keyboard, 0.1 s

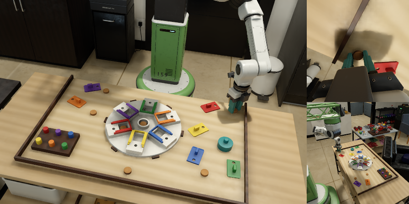R 401 955 1016, 0 100 0, -87 0 -50, 32. Base. Camera 986, 2 67 74, 100 -3 0

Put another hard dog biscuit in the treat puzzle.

> x8
